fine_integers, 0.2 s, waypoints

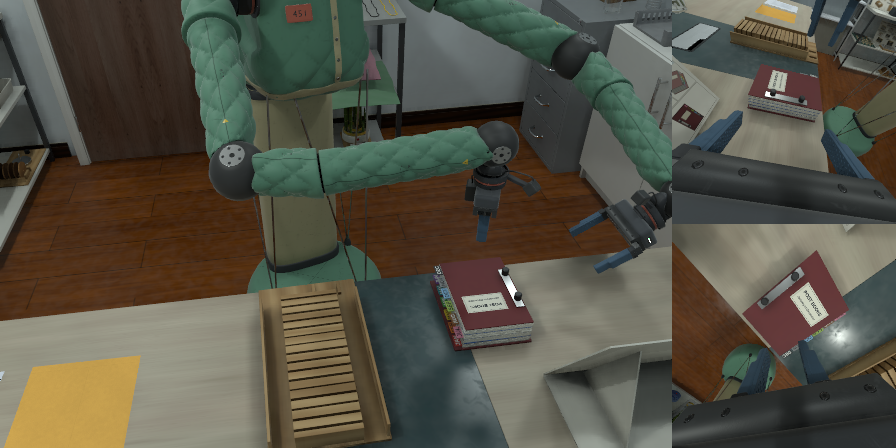R 766 139 209, 0 0 -100, 77 -63 0, 40. L 872 339 166, -23 -81 -54, -96 27 0, 110. Base. Camera 1575 -504 1012, -74 28 -62, 38 92 -3
76603,13945,20937,-28359,-13454,-82,4007,87186,33878,16599,13567,-17801,7370,11000,0,0,0

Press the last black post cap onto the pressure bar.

done
